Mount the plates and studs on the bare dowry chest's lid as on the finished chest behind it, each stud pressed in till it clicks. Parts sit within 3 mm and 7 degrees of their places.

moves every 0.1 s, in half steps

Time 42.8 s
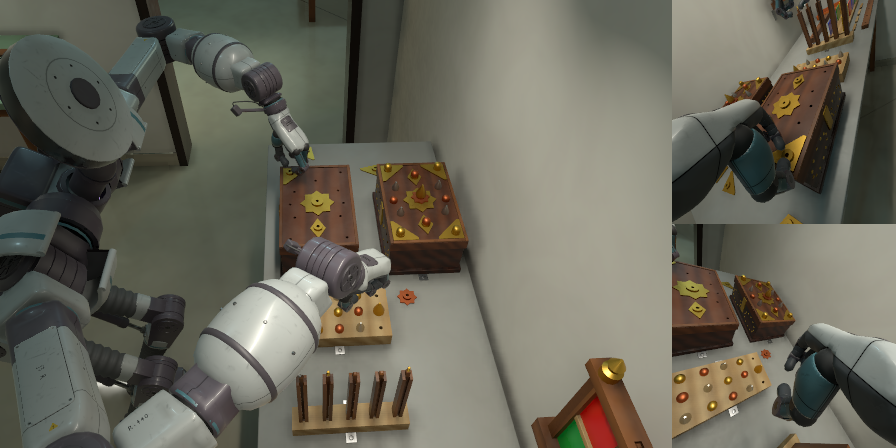C548 R518722401500600501574500568013t524534633i526582635m509554593e428670292 L475746524501600500423501564009t524463634i527425636m509444579e372703617

L502478554502480500500t500506500i499492500m500501507
L503502580500472502500t500500499i499498500m500500507
L503528590498468500500t500501500i500497500m500500508
L503548584500468500500m500500507
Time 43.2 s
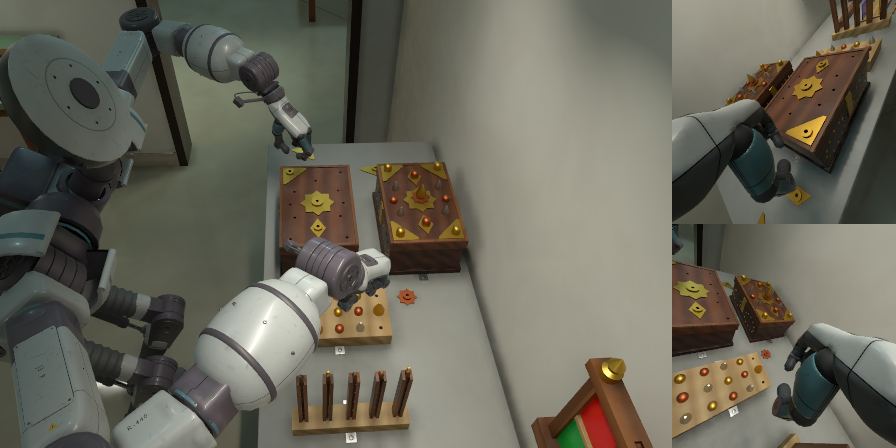C548 R518722401500600501574500568013t524534633i526582635m509554593e428670292 L476748540500600500412500547013t524465633i526419636m509445588e361697617

L501566572502468500500t500501500e454482498
L502578558502468500500m500500503e470494499
L502588542500466500500
L501590528500468498500
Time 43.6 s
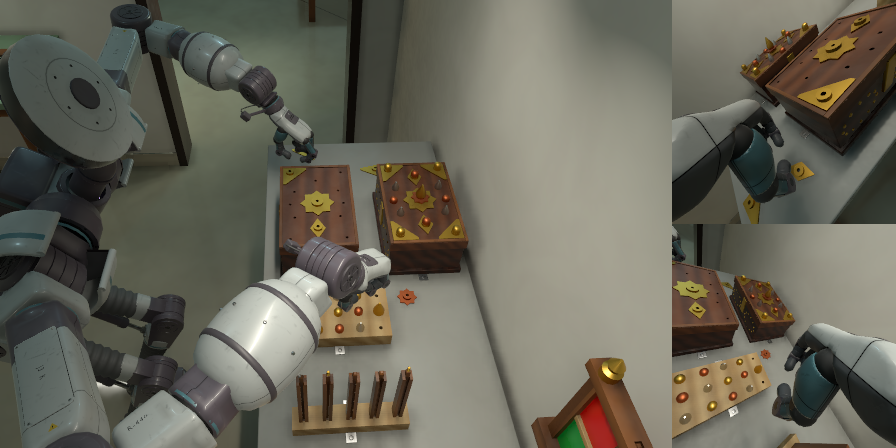C548 R518722401500600501574500568013t524534633i526582635m509554593e428670292 L476762551499600499404500528014t524466633i526418636m509445592e354695617

L499580514502474498500
L500560504502480498500
L500532500t500499500
L500512500
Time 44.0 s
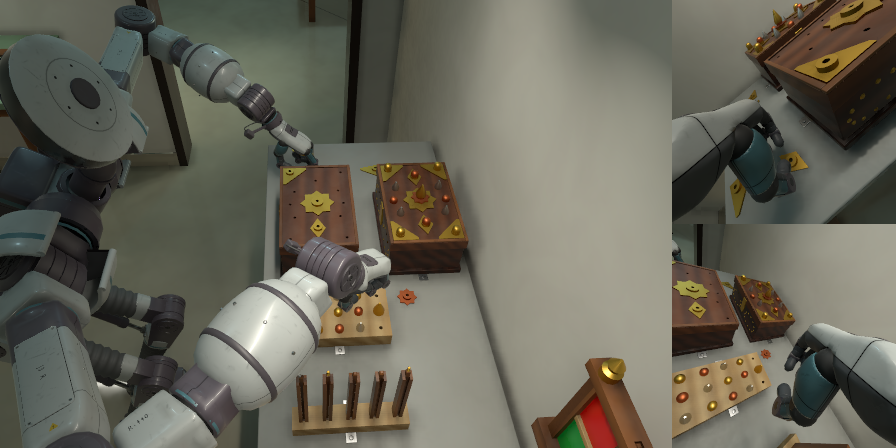C548 R518722401500600501574500568013t524534633i526582635m509554593e428670292 L476775553500600500401500514014t524466633i526418636m509445593e355696617

hold
hold
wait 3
L498518500
L496536502
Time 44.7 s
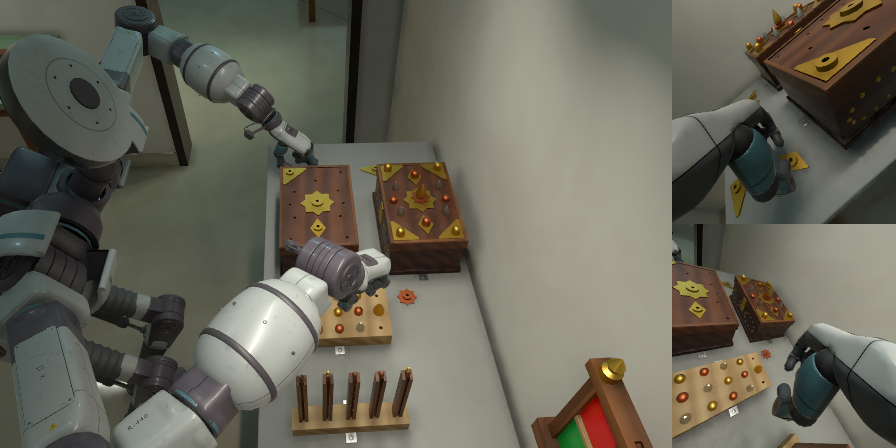C548 R518722401500600501574500568013t524534633i526582635m509554593e429670292 L476776553500600500401500514013t524465633i526418636m509445593e355696617

L498544502
L500538500
L500524498
Li499500500
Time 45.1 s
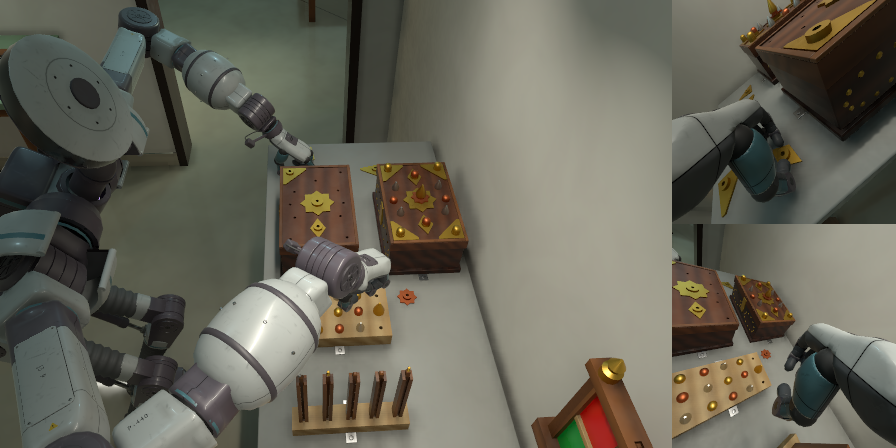C548 R518722401500600501574500568013t524534633i526582635m509554593e429670292 L476782553501600500401501514013t524465633i526419635m509445593e357698617

hold
L498508500500500502500
Lt500501500
hold
L500506500t500501501
L502498500i499499502
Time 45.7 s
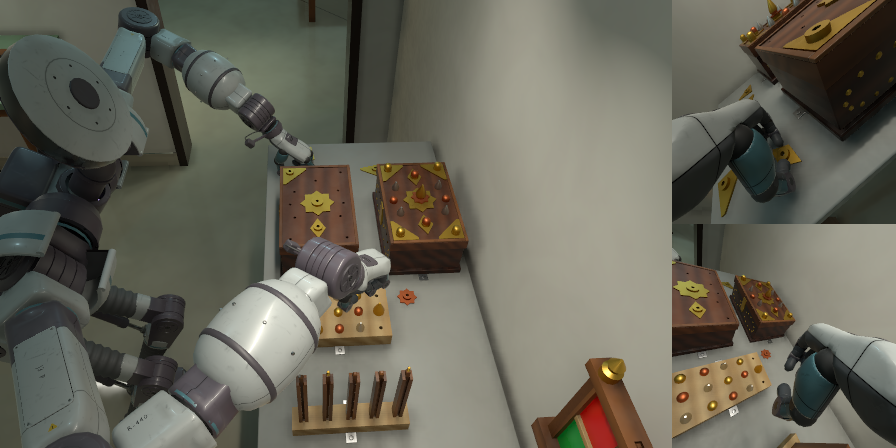C548 R518722401500600501574500568013t524534633i526582635m509554593e429670292 L476783553500600500401500514013t524465633i526418634m509445593e357698617

L504492500t501500501i500500502
L504492500t500496500i500504500
Lt500495500i501506500
Li501506500
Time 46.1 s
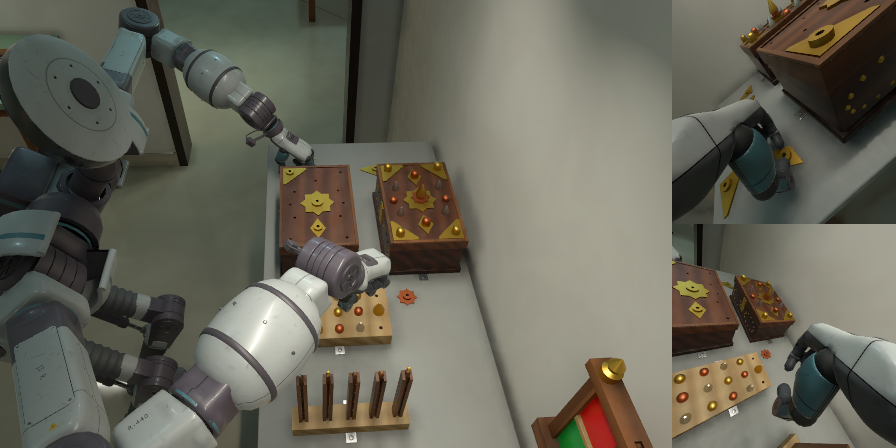C548 R518722401500600501574500568013t524534633i526582635m509554593e429670292 L476781553500600500401500514008t524462633i526422636m509445593e357698617

Li501505500
Li501506500
Lt500501499i500503499
Lt501496497i501506496m500500497
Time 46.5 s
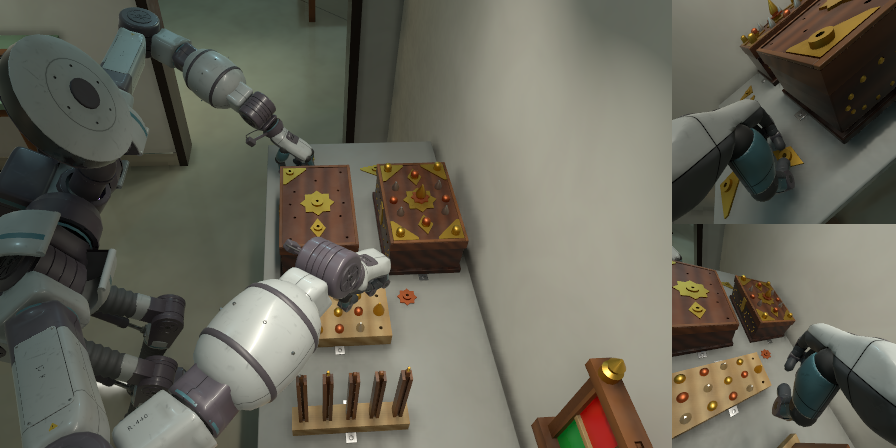C548 R518722401500600501574500568013t524534633i526582635m509554593e428670292 L476781553500600500401500514007t524463634i527426636m509445592e357698617

Lt501491495i501509494m500501496
Lt502489495i502509495
Lt501487494i502511495m500500496
Lm500500496
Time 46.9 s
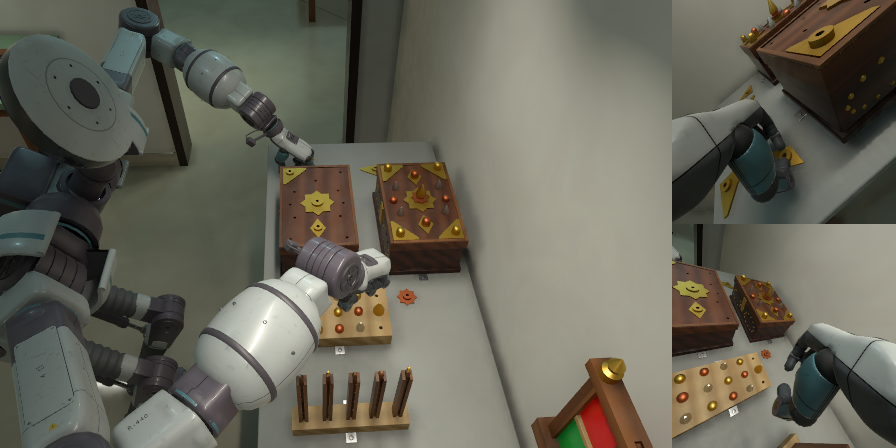C548 R518722401500600501574500568013t524534633i526582635m509554593e429670292 L476781553500600500401500514006t524463633i527427635m509446587e357698617

Lm500500496
Lm500500496
hold
L500496500m500500496
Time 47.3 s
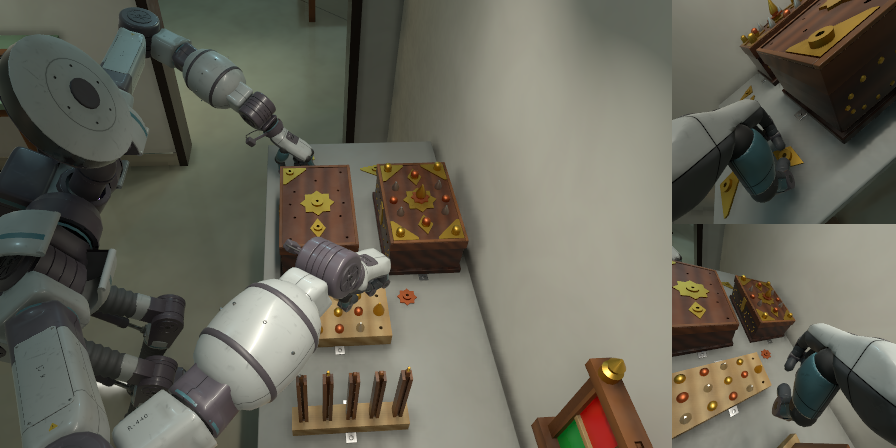C548 R518722401500600501574500568013t524534633i526582635m509554593e429670292 L476781553500600500401500514006t524463633i527427635m509446583e357698617

L500478500500496500500
L500456500500492500500m500499497
L502432496500480500500
L502414494500468500500
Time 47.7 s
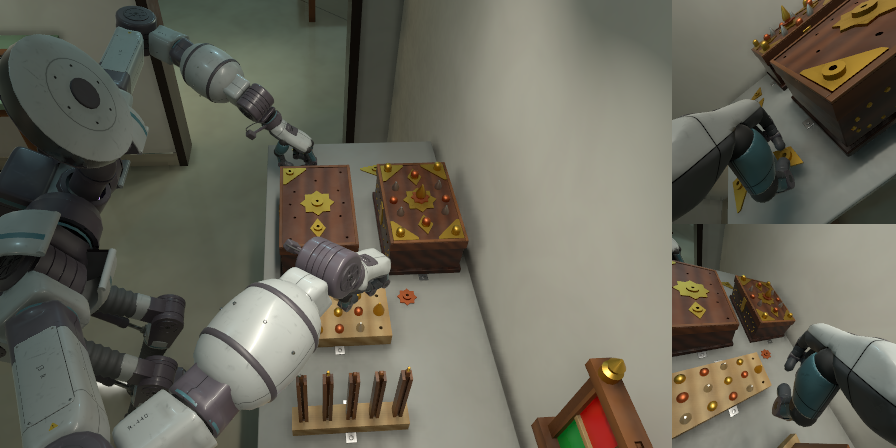C548 R518722401500600501574500568013t524534633i526582635m509554593e429670292 L477773553500600500400500507006t524462633i527426636m509445579e356696617

L504404490500462500500
L509402484502460500500
L513404474502460502500
L517410465502460502500
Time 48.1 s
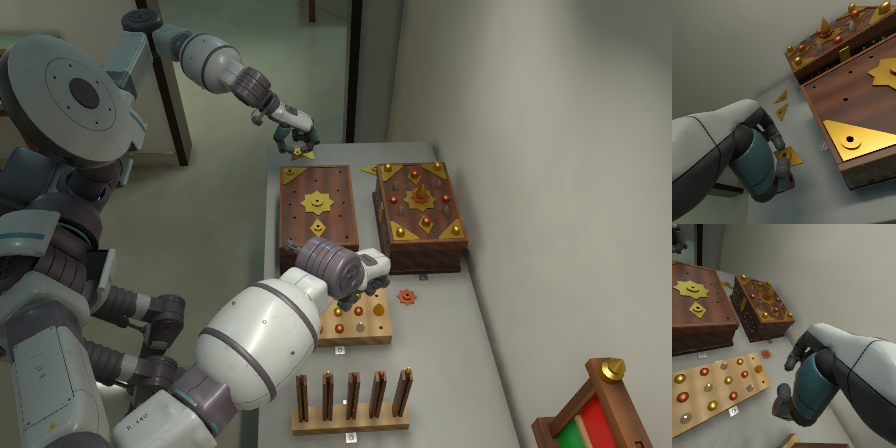C548 R518722401500600500574500568013t524534633i526582635m509554593e429670292 L478751549500600500403500476006t524462633i527426636m509445579e362698617

L522418449502460502500e618540494
L528430435502460502500
L535450421502458502500
L539474411502458502500
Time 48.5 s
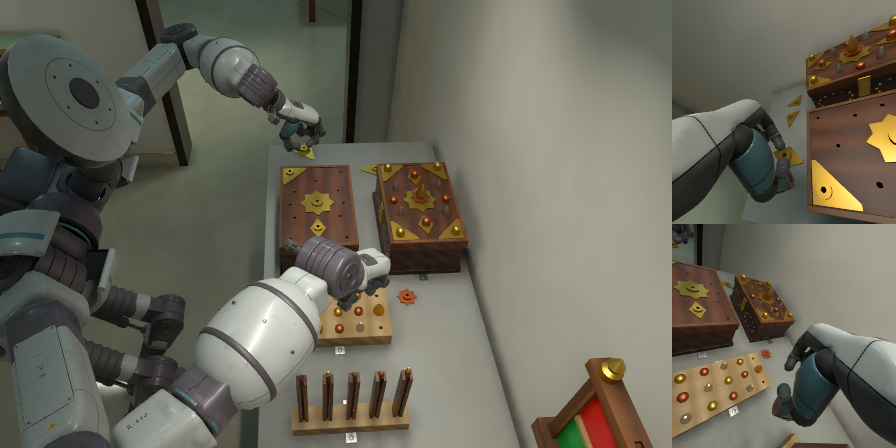C548 R518722401500600500574500568013t524534633i526582635m509554593e429670292 L484738535500600499414500448006t524462633i527426636m509445579e389707614

L541500407502460502500e681542435
L537518409502462502500e661516430
L529532429504466500500e620490442
L520534451504474500500e580472459
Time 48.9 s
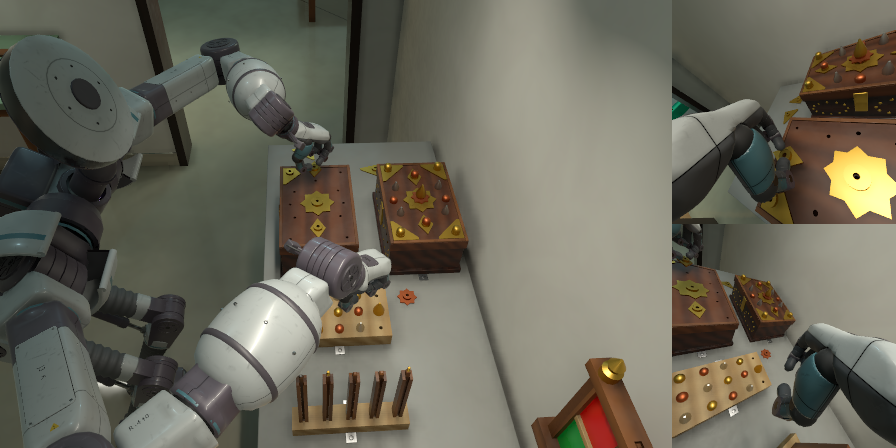C548 R518722401500600500574500568013t524534633i526582635m509554593e429670292 L491742519500600500431500428006t524462633i527426636m509445579e420711601

L511522474502486500500e541476477
L502508492500494500500e514488493
L498502500
hold
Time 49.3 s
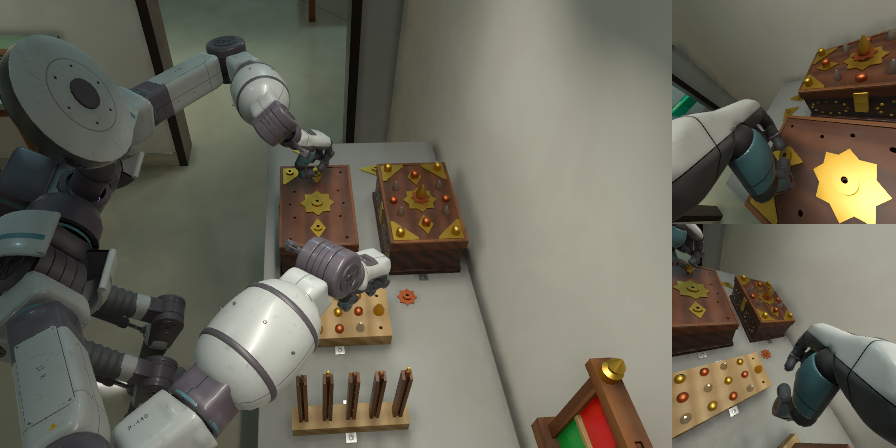C548 R518722401500600500574500568013t524534633i526582635m509554593e429670292 L492744517500600500434500425006t524462633i527426636m509445579e426708599

hold
hold
hold
hold
L500510500500504500500e494496504
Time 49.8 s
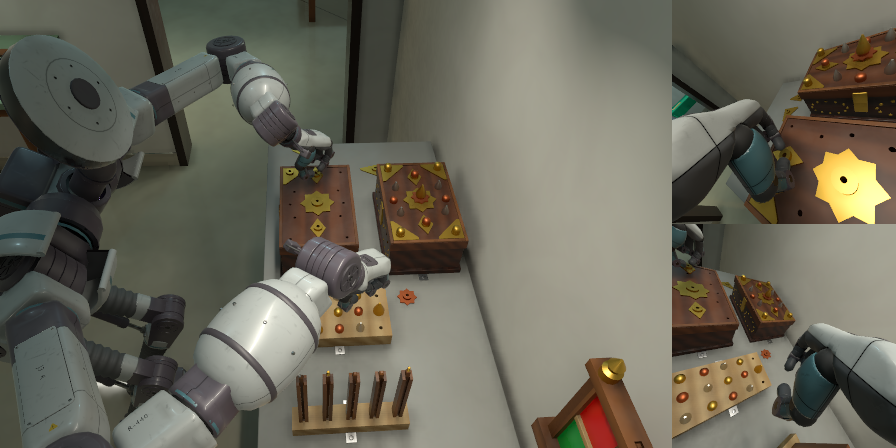C548 R518722401500600501574500568013t524534633i526582635m509554593e429670292 L492744517500600500434500425006t524462633i527426636m509445579e426708599

L498520498500506500500e490494508
L498522498e494492504
L498518500e494492506
L500510500e496492504
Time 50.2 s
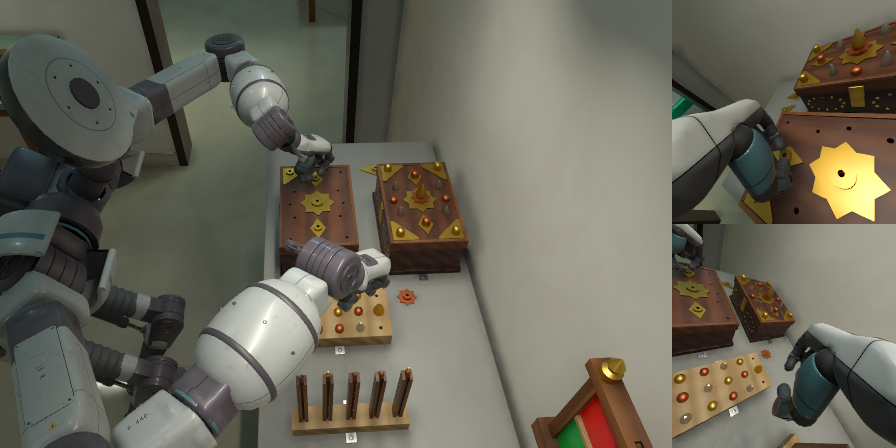C548 R518722401500600501574500568013t524534633i526582635m509554593e428670292 L491749517500600500432500427006t524462633i527426636m509445579e424706599

hold
hold
hold
hold
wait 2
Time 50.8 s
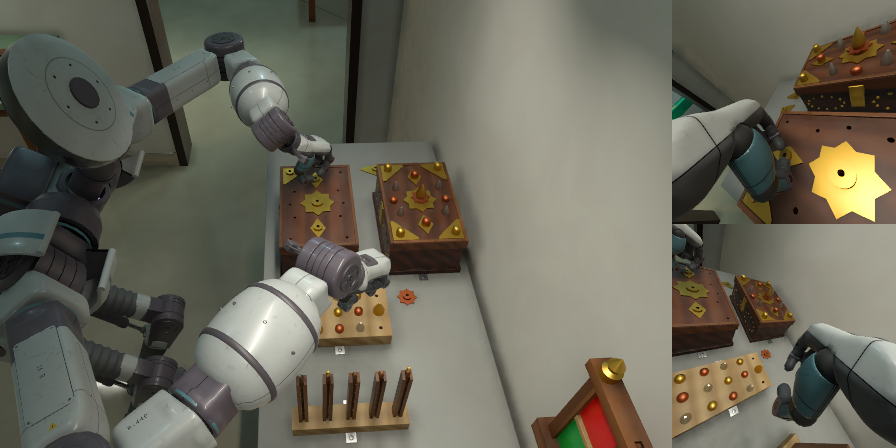C548 R518722401500600501574500568013t524534633i526582635m509554593e429670292 L491749517500600500432500427006t524462633i527426635m509445579e424706600

Lt501493498i501506498
Lt500501500i500501500e500490502
Li500499500
L500500500
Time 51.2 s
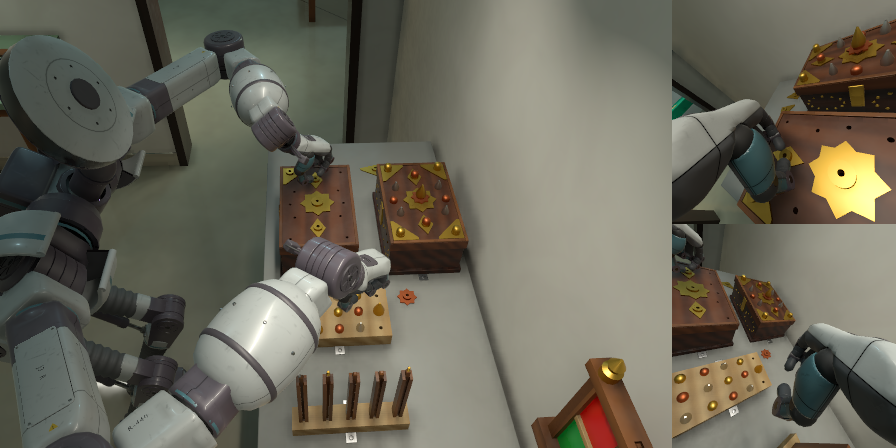C548 R518722401500600501574500568013t524534633i526582635m509554593e429671292 L491749517500600500432500427007t524463633i527426635m509445579e424704600

Lt500501500i500498500
Lt500502500i500498500
Lt500505500i499493500m500501503
Li499492500m500501507
Lt500502500m500500507
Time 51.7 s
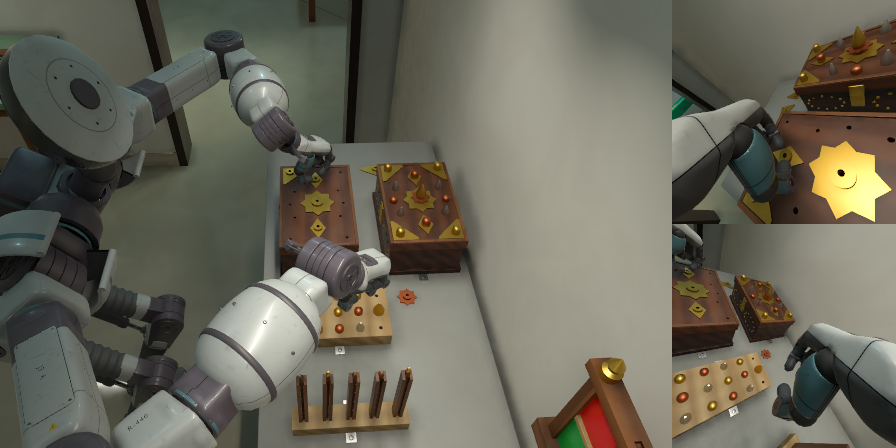C548 R518722401500600501574500568013t524534633i526582635m509554593e429670292 L491749517500600500432500427014t524467633i526420635m509446582e424704600

Lm500500508
Lt500499500m500500507
Le498486502
L500488508
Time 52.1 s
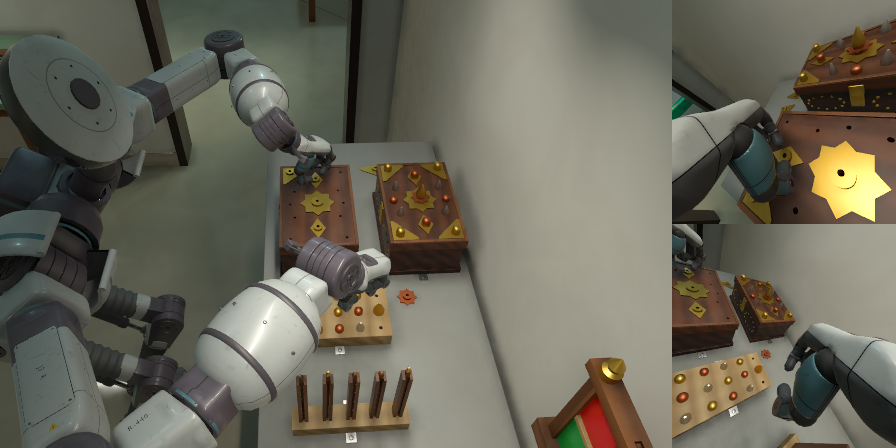C548 R518722401500600501574500568013t524534633i526582635m509554593e428670292 L492749517500600500432500427015t524467633i526417635m509446592e424703600

L497466520500498500500m500500501
L492466546500496500500
L489484580500494500500e424488541
L486510604500494500500t500499500i500501500e398496550
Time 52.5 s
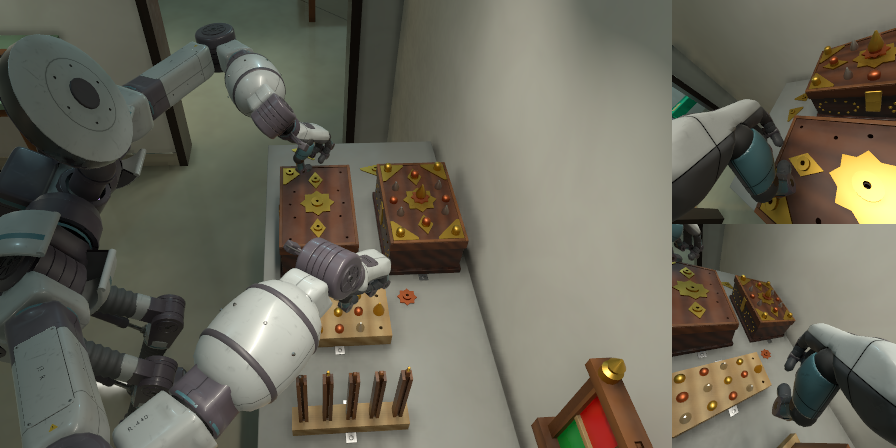C548 R518722400500600501574500568013t524534633i526582635m509554593e428670292 L491744523500600500433500426015t524467633i526417635m509446592e416700604

L484522609498494500500t500497499i500504499m500500499e390502546
L484528607500494500500t500499500i500501500m500500501e392502540
L486532606500492500500
L486538604500492500500
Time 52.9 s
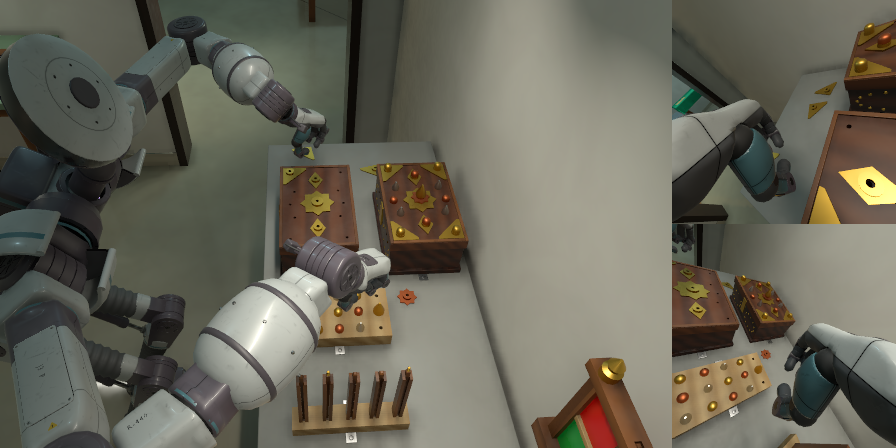C548 R518722401500600501574500568013t524534633i526582635m509554593e428670292 L487749548500600500437500422013t524465633i526419635m509446593e394701613

L486544604500492500500
L486546602500492498500
L484550599500494498500
L486556596502494498500
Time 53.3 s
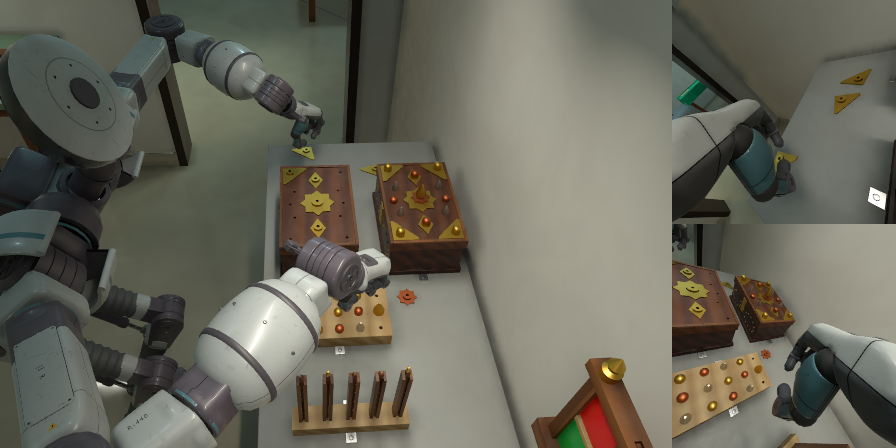C548 R518722401500600501574500568013t524534633i526582635m509554593e428670292 L484759570500600499442499419013t524465633i526418635m509446593e375702616

L487564590502492500500
L489566572500492500500
L494562548500494498500
L497546524
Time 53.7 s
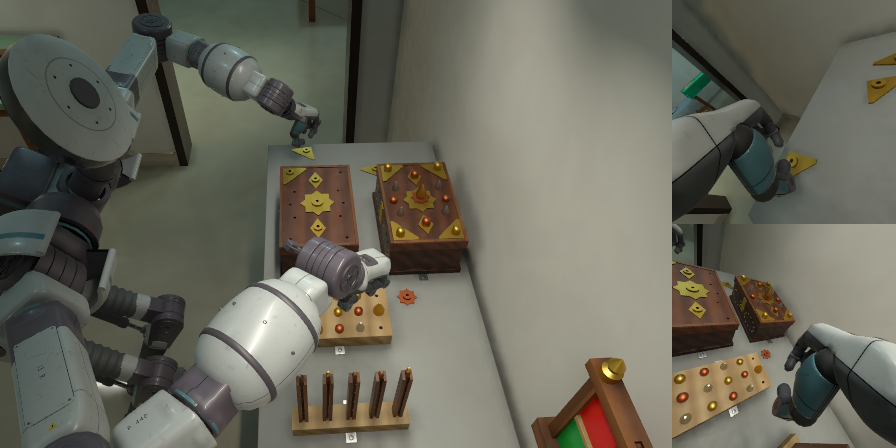C548 R518722401500600501574500568013t524534633i526582635m509554593e428670292 L482772585499600500446499416013t524465633i526418635m509446593e367702617

L500522508
hold
hold
hold
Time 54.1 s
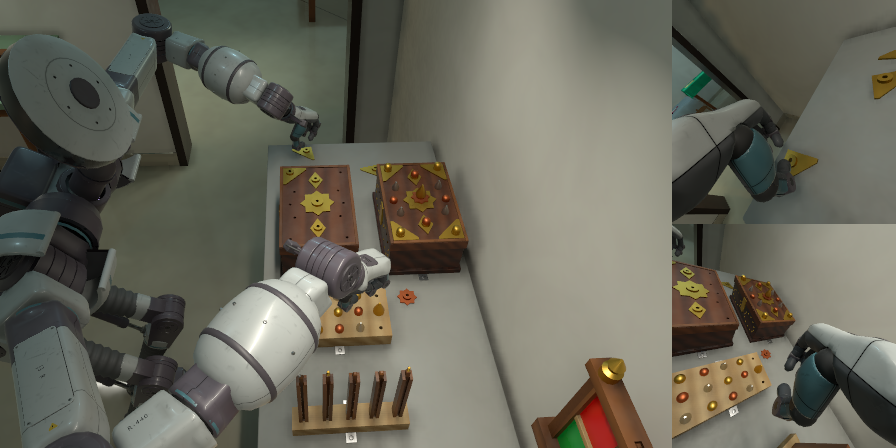C548 R518722401500600501574500568013t524534633i526582635m509554593e428670292 L482775586500600500446500416013t524465633i526418635m509446593e366702617

L500500500
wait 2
L498518500
L496536500
L496544500
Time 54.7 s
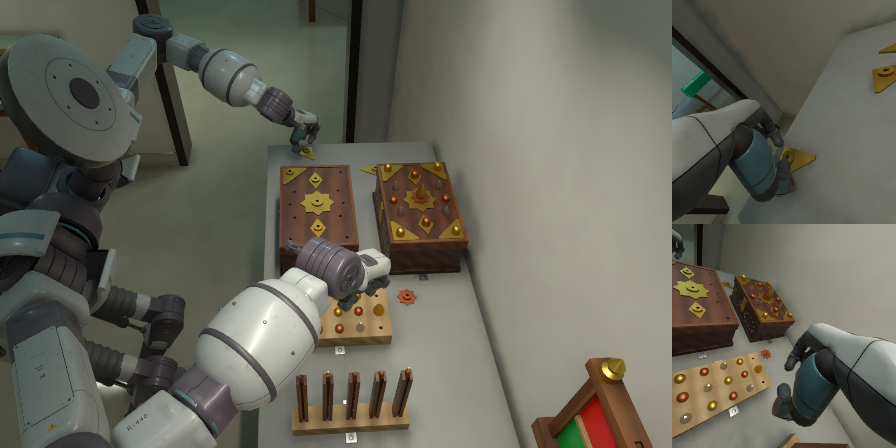C548 R518722401500600501574500568013t524534633i526582635m509554593e428670292 L481779586500600500446500416013t524465633i526418635m509446593e367703617

L498538498
L500524498
hold
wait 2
L502500502
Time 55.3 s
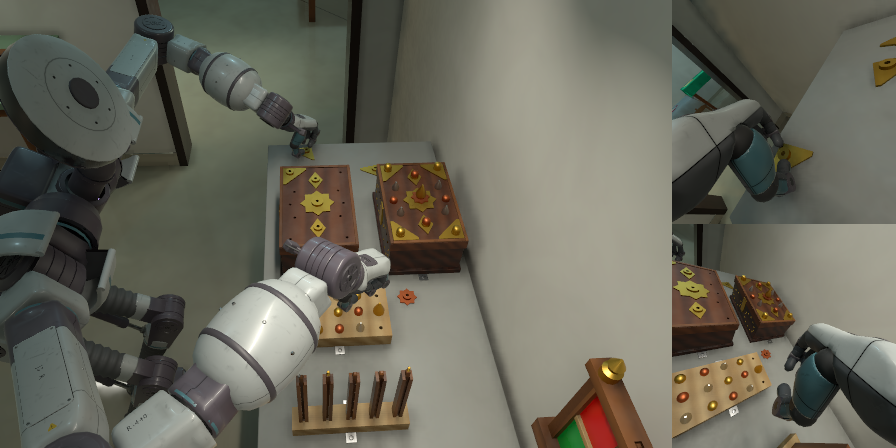C548 R518722401500600501574500568013t524534633i526582635m509554593e429670292 L481782586501600500446501416013t524465633i526419634m509446593e367703617

L502492504
L502492502t500496500i500504501
hold
L500498500i501505500
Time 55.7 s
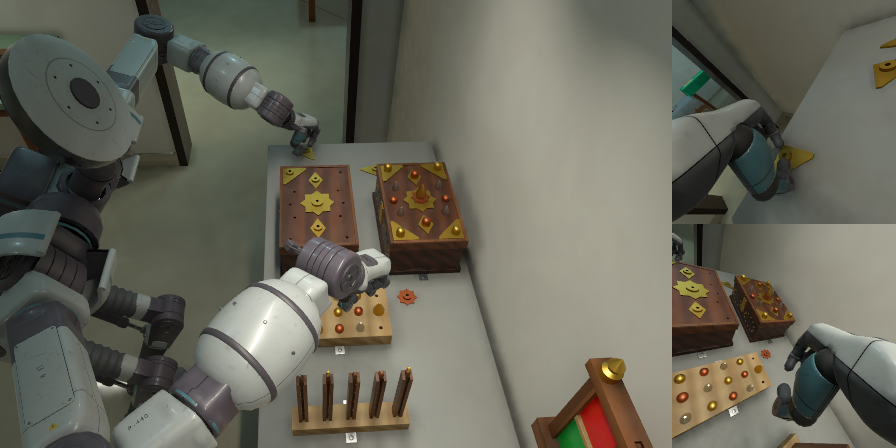C548 R518722401500600501574500568013t524534633i526582635m509554593e428670292 L482781586500600500446500416009t524463633i526421635m509446593e367703617

Lt500498500i501505500
Lt500498500i501505500
Lt500498500i500505500
Lt500499499i500502499m500500499
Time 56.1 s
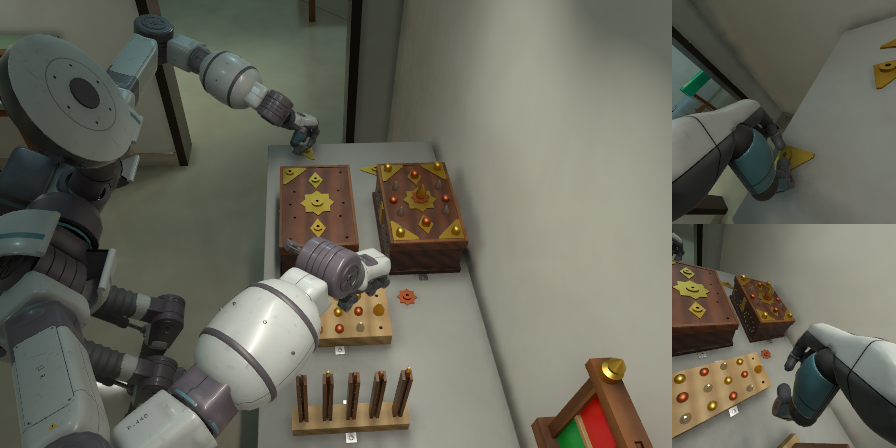C548 R518722401500600501574500568013t524534633i526582635m509554593e428670292 L482781587500600500446500416006t524462634i527426636m509446593e367703617

Lt501495497i501506497m500500497
Lt501490495i502509495m500501496
Lt501489495i502510495m500501496
Lt501486494i502512494m500500496
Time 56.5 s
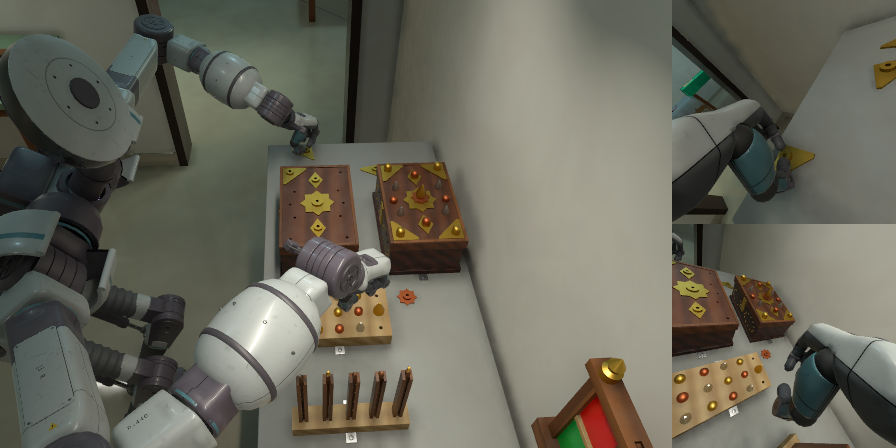C548 R518722401500600501574500568013t524534633i526582635m509554593e429670292 L482781587500600500446500416005t524462633i527426635m509447589e367703617

Lm500500496
Lm500500496
Lm500500496
L500498500
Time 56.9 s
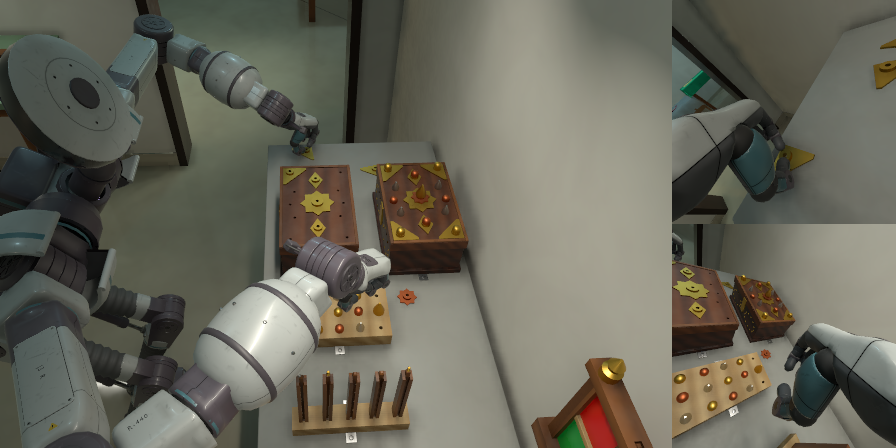C548 R518722401500600501574500568013t524534633i526582635m509554593e428670292 L482781586500600500446500416005t523462634i527426635m509446584e367703617

L502478498500502500500m500500496
L504454494
L513430474500504500500
L522418451t502487494m500499498
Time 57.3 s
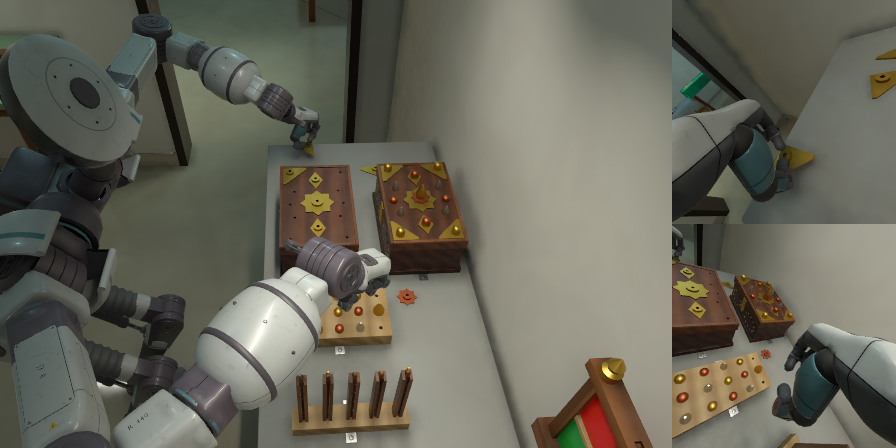C548 R518722401500600500574500568013t524534633i526582635m509554593e429670292 L483773584500600500444500417005t523462634i527426636m509446581e367702617

L533416431500506500500e556498498
L537422421500506502500e570496495
L541428411500506502500e584496491
L541434407500506502500e597498484
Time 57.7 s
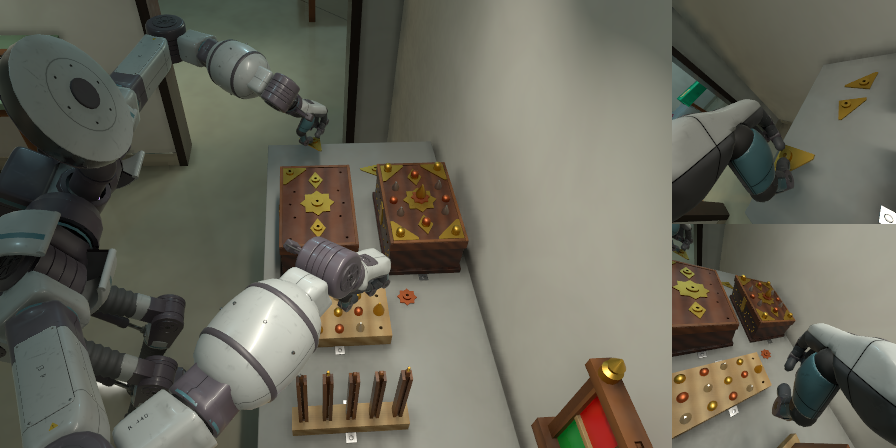C548 R518722401500600500574500568013t524534633i526582635m509554593e429670292 L490757569500600500441500419006t523462634i527426636m509445579e381702616

L543442408500506500500e601494478
L543446406500506500500
L544450402500506500500
L546456400500506500500
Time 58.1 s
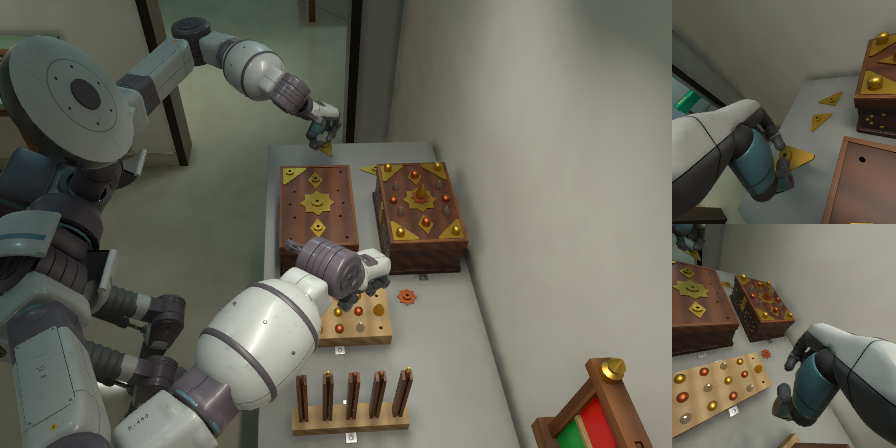C548 R518722401500600500574500568013t524534633i526582635m509554593e429670292 L499745549500600500438500422006t524462634i527426636m509445579e402701610

L548466398500506502500e610490454
L546480402500506500500e604490448
L535504421500506500500e578498457
L522528447
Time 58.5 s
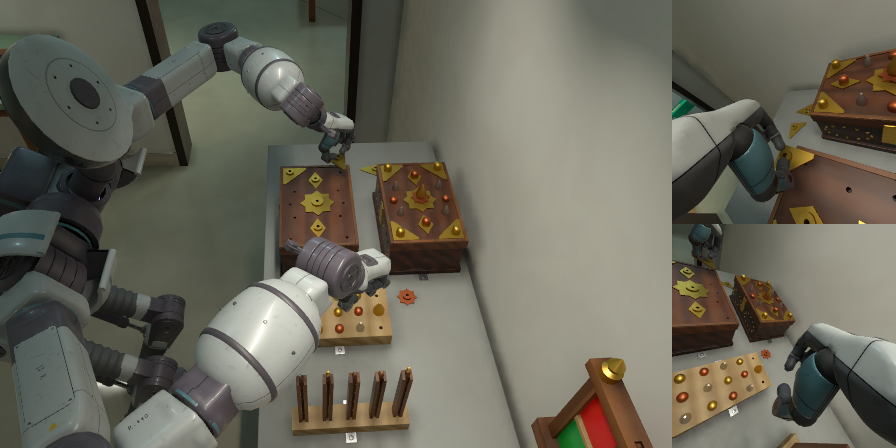C548 R518722401500600500574500568013t524534633i526582635m509554593e429670292 L508741529500600500435500424006t524462634i527426636m509445579e422699601

L511524474500502500500
hold
hold
hold
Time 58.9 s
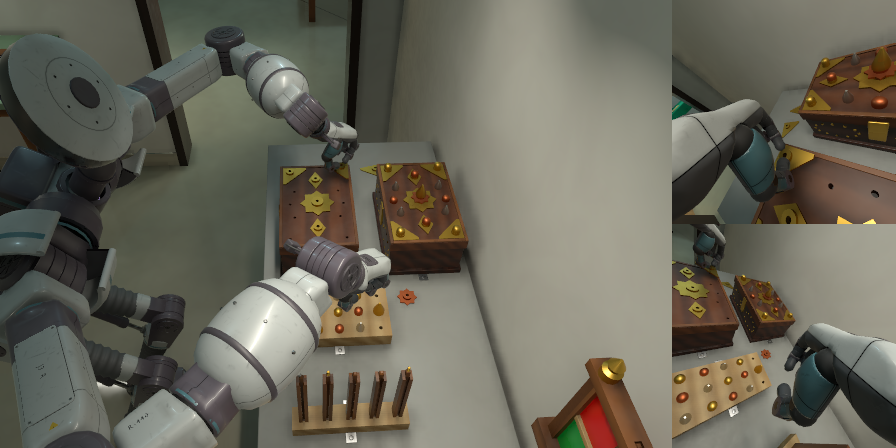C548 R518722401500600500574500568013t524534633i526582635m509554593e429670292 L509744526500600500434500425006t524462634i527426636m509445579e425701599

hold
hold
hold
L498510500500496500500
L494518498500494500500
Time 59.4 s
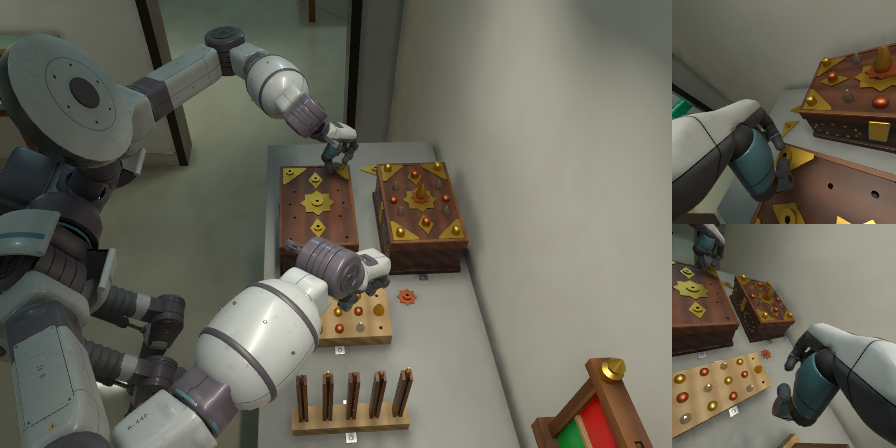C548 R518722401500600501574500568013t524534633i526582635m509554593e429670292 L509746526500600500435500424006t524462634i527426636m509445579e425701599

L496522498
L500520502500498500500
hold
L500504502
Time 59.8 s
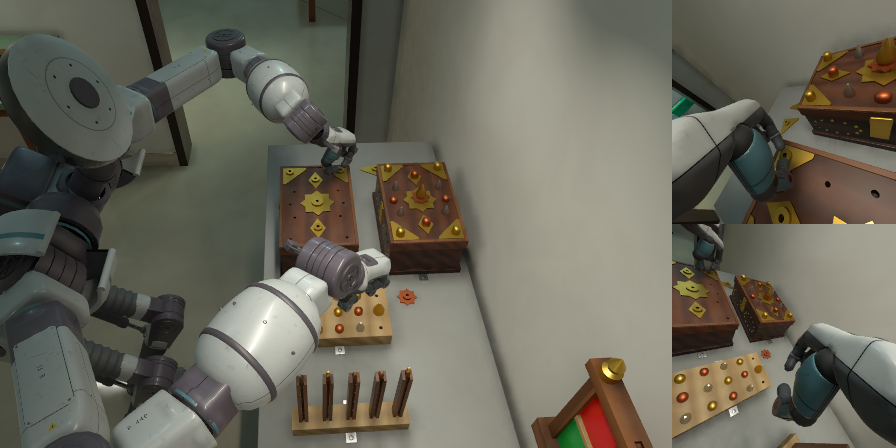C548 R518722401500600501574500568013t524534633i526582635m509554593e428670292 L509749526500600500436500423006t524462634i527426635m509445579e426703599

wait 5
Lt501493497i501506498
Lt500500499i500501500
Lt500501500i500499500
L502498500t500501500
L506478506500498500500t500501500i500498500
